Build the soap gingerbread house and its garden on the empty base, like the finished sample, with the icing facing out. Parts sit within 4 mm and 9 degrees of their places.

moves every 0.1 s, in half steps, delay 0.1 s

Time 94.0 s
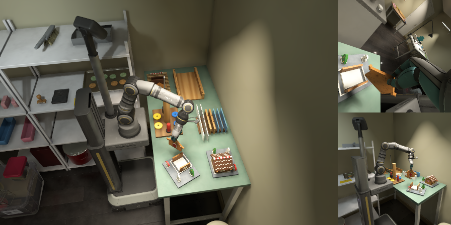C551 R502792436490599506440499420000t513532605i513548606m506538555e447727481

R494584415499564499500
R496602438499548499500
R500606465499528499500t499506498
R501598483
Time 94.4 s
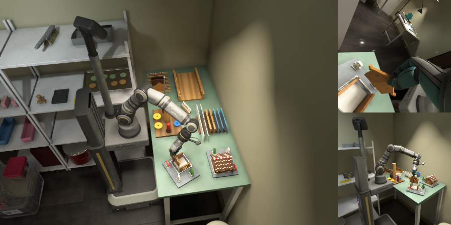C551 R502806422493599509416499445000t514532605i513548606m506538555e461734475

R502578496
R500558500
R500536500
R500518500
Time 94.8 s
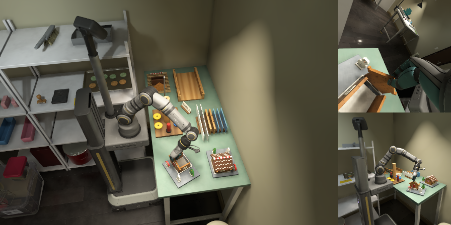C551 R502820421494599508414499448000t512532605i513548606m506538555e468738473

R500506500
Rt501507498
hold
hold
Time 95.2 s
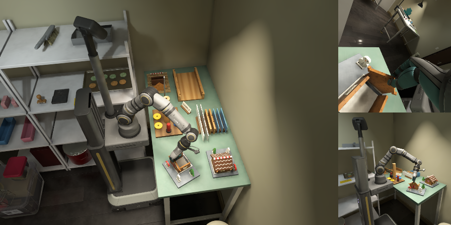C551 R501821421494599508415499448000t512532605i513548606m506538555e468739473

hold
hold
R501500501
hold
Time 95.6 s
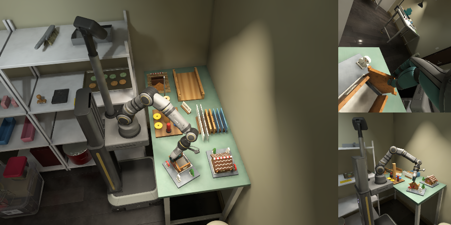C551 R502821421494599508415499448000t512532605i513548606m506538555e468739473

hold
R503500503500502500500
R505500506499504501500
R508502509498506504500
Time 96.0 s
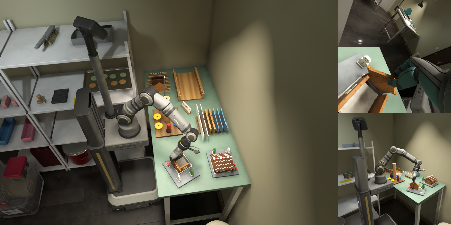C551 R502821422494599508414499449000t512532605i513548606m506538555e468739473

R511502509498508504500
R508506506
R506510503
R501512501
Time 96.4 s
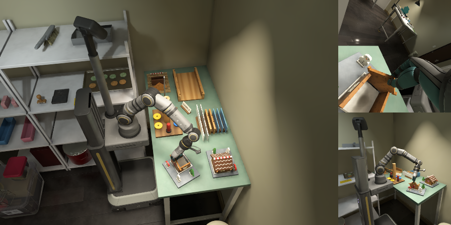C551 R503822423493599508412497452000t512532605i513548606m506538555e470741473

R500512500
R500512500t502506498
R500512500
R500510500
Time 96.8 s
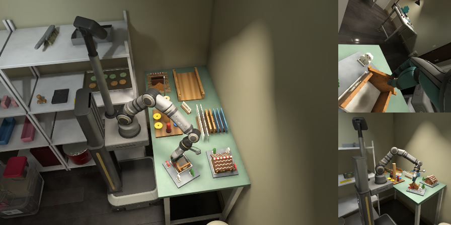C551 R503824423493599508412497452000t513532605i513548606m506538555e471741473

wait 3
Rt501504499i501496499
Rt500501500i500499500
R500496500t500499500i500501500
Rt500498500i500501500
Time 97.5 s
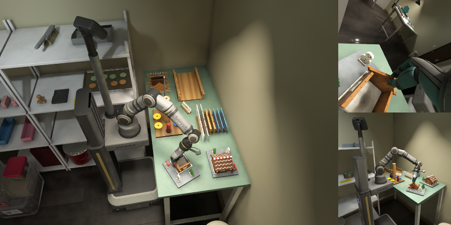C551 R503825423493599508412497452000t513532605i513549606m506538555e471742473

R500496500t500498500i500502500
R501494501t500497500i499503500
R503484500t500493500i499507500m500500502
R501472501t500498500i500500499m500499504
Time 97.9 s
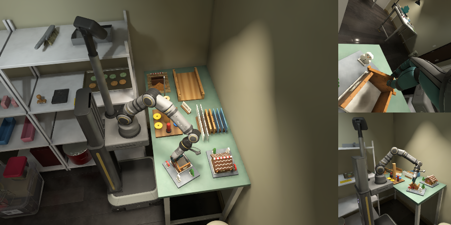C551 R503824423493599508412497452003t513528605i513552606m506538555e471741473

R500452506500496500500t500498500i500501500m500500503
R499434517500490500500i500499500
R501418542499474501500m500500502
R503414571499456501500
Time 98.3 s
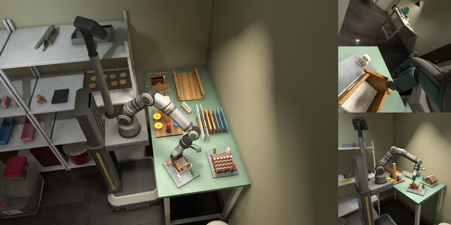C551 R503816424493599508414498449007t513526605i513553606m506537558e466737476

R507422598500440503500
R510432614500430503500m499500502
R516446622500426506500
R521454628500426506500
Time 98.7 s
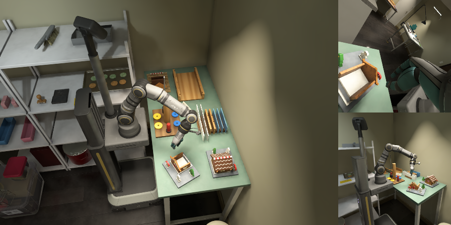C551 R504804438490599504432497427007t513526605i513553606m506537560e456730482

R524462631500426506500m500500501
R527468631503426506500m500500501
R527472631503424506500
R528476633503424506500
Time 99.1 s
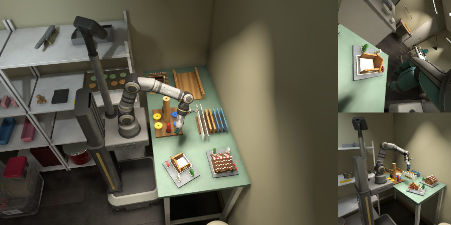C551 R508797459486599499470495405007t513526605i513553606m505537562e445726486

R529478634503424506500
R529482634504426504500
R531484633505426506500
R528486633505426506500
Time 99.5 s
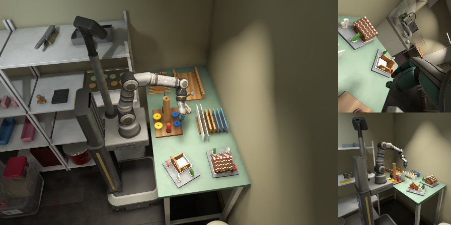C551 R513794482485599494514496401007t513526605i513553606m505537562e441725489

R527488631505426506500
R524490628507426504500
R523490627507426504500
R518492625507426504500
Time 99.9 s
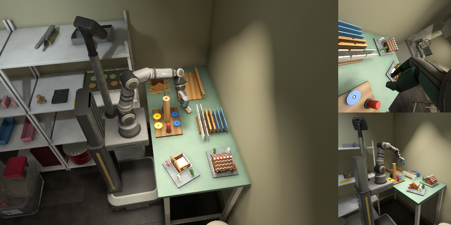C551 R518791506485598489559500419007t513526605i513553606m505537562e442726492

R516494622507426504500
R511496621507426504500
R507496616507426504500
R503498615507426504500
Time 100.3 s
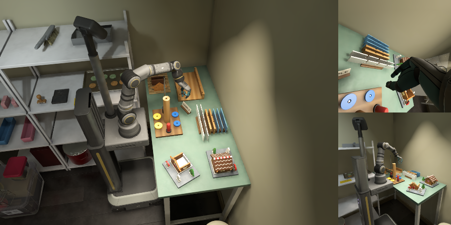C551 R520790527487598487587505451007t513526605i513553606m505537562e443726495

R499498610508426503500
R493500607508424503500
R488502601508424503500
R482502598508426503500
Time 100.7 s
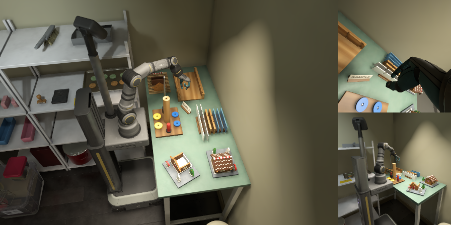C551 R520790546491599486599508493007t513526605i513553606m505537562e444727497

R476502594510426502500
R471504590510426502500
R463506584508426500500
R459508579508426500500
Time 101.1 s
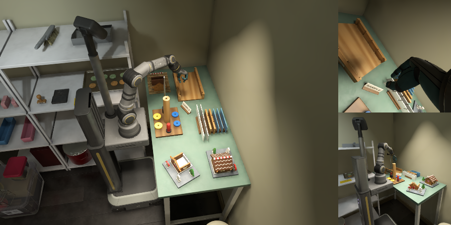C551 R516791561495599487595509531007t513526605i513553606m505537562e444727497

R451510573507426499500
R445512570507424499500
R435514566507424499500
R429516561507426499500
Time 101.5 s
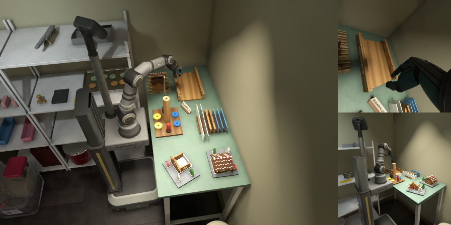C551 R509793574500599490573506568007t513526605i513553606m505537562e445727497

R422518554506426497500
R415522549507426496500
R408528545506424495500
R402536539504424496500
